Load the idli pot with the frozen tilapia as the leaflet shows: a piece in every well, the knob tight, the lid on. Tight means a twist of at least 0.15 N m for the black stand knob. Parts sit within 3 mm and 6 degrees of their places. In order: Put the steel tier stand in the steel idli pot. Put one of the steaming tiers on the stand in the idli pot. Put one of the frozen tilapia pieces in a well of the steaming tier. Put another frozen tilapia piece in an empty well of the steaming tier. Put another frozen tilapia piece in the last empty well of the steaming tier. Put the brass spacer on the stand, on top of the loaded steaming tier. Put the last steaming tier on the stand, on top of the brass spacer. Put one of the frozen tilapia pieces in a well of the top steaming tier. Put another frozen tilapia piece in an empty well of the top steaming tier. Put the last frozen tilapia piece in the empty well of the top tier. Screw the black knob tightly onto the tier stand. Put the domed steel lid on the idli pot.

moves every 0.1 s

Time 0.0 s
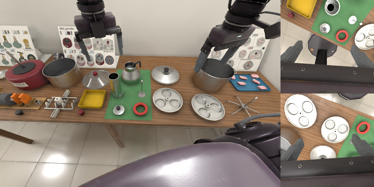C552 R564561326500600500406500465110e599494259 L468558339500600500594500535110e447496265

R499499498 L499500498
B501498498
B502492494
B505485488
L503500499 B507477481
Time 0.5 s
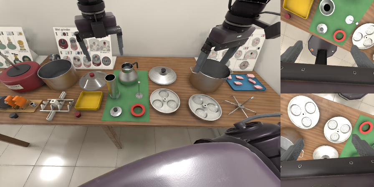C551 R564561327500600500406500465110e599494260 L468558340500600500594500535110e447497265

B509470475
B511464470
B513458465
B514453461
B514450459
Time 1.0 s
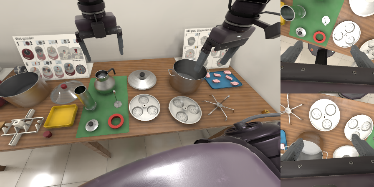C552 R564561326500600500406500465110e597494259 L468558339500600500594500535110e445496263

B515447456
B516445455
R500499498 B516445454
B515445454
B515446455
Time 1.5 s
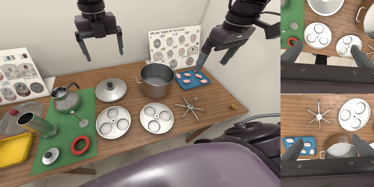C552 R564561326500600499406500465110e596494258 L468558339500600500594500535110e444496262

B515449458
B514453461
B513457464
B511462468
B509468474
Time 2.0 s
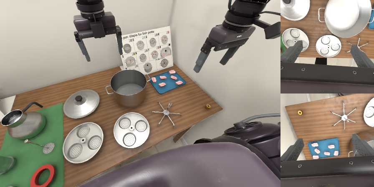C552 R564561326500600500406500465110e597494258 L467558339500600500594501535110e444496263

B508475479
B506483485
B503490491
hold
hold
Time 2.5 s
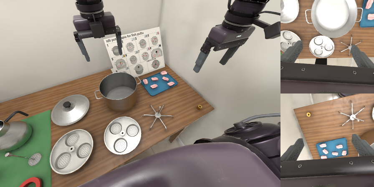C552 R563561326500600500406500465110e598494259 L467558339500600500594500535110e446496265

hold
hold
hold
hold
hold
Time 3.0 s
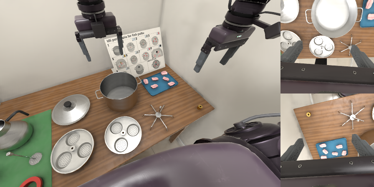C552 R564561327500600500406500465110e599494259 L468558339500600500594500535110e447496265

hold
hold
R499496498e499496503 L499496498e503499502
R500489499e499489503 L500489498e504491502
R500481499e499482503 L500482498e504484502
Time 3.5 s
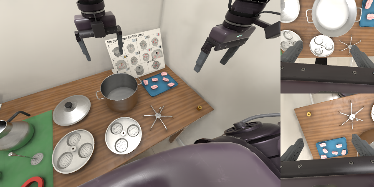C552 R564561326500600500406500465110e599494259 L468558339500600500594500535110e447496265

R500478498e499479502 L500479498e504481502
R499479498e499479503 L499480497e502481502
R499485498e500484503 L498486497e500486502
L499494498e501495503
hold
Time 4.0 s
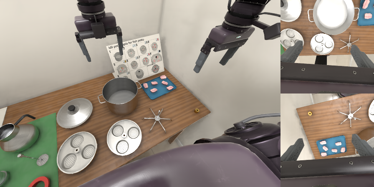C552 R564562327500600500406500465110e599494260 L468558339500600500594500535110e447497266

hold
L499499498
hold
L497500497
L493502495
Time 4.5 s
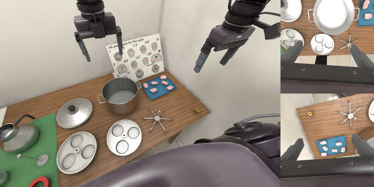C552 R564561326500600500406500465110e599494259 L467558339500600500594500535110e446496265

L486505493e484496496
L474508489e472491488
L462512484e462492485
L452516481e455498484
L447517479e455502483
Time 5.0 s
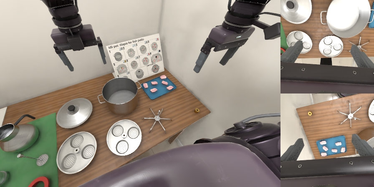C552 R564561326500600500406500465110e599494259 L451564333500600500594500535110e428493259

L446518479e458504482
L447518479e462505482
L448518479e466506481
L447518479
L446518479
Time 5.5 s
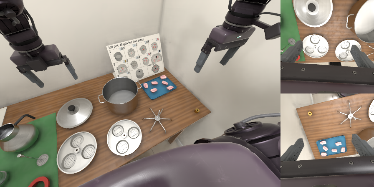C552 R564561327500600500406500465110e600494260 L418576322500600500594500535110e406496247

L445519479
L445519479
L448518480
L453516482
L460513484
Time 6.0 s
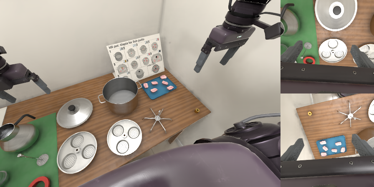C552 R564561327500600500406500465110e600494260 L390586312500600500594500535110e393503238

L472509488
L484505493e493508497
hold
hold
L501499499
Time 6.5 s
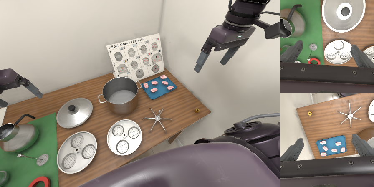C552 R564561327500600500406500465110e600494260 L384588310500600500594500535110e389506235

hold
L500499498
L500499497
hold
hold
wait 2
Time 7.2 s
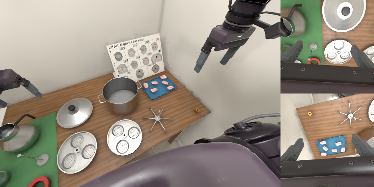C552 R564561327500600500406500465110e600494260 L384588309500600500594500535110e389506235

R502500499500500501500
R504502499500501502500
R506504499501502503500
R508506499501503504500
R510508498500503506500
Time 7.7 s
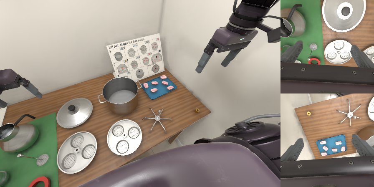C552 R567563327495600501405496468110e604497258 L384588309500600500594500535110e389506235

R511511498500503507500
R510514499500503508500
R507517499500503509500
R504521499500502509500
R500524499500501510500e519530503
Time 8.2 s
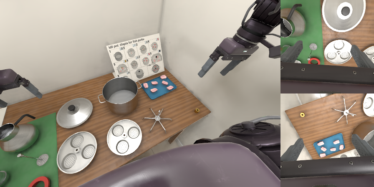C552 R571571327481598501405482473110e614510256 L384588309500600500594500535110e389506235

R495526499499500510500e519534506 L500499499
R489528499498498510500e517536510
R482529499498497511500e514539514
R475529499499495510500e511539517
R468528499499493509500e507537522
